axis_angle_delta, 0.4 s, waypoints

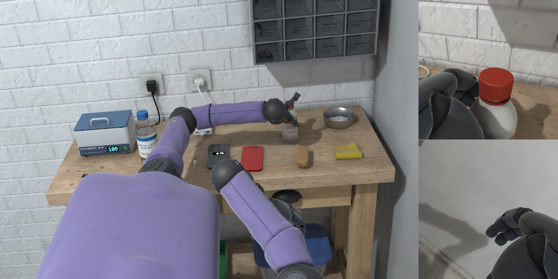R 410 58 128, 0 0 -100, 100 0 0, 83, tips 17 -11 104, 26 92 107, 7 92 107. L 505 685 73, 57 36 -74, 53 -85 0, 53, tips 17 -6 106, 26 -74 107, 7 -74 107. Camera 356 -773 864, -8 86 -50, 99 3 -11

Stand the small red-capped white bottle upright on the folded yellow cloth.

right position: 0.0 0.0 0.0
left position: 0.0 0.0 0.0; gripper: 4.4; thumb: 0.0 -0.1 0.0; index: 0.0 0.8 0.0; middle: 0.0 0.4 0.0
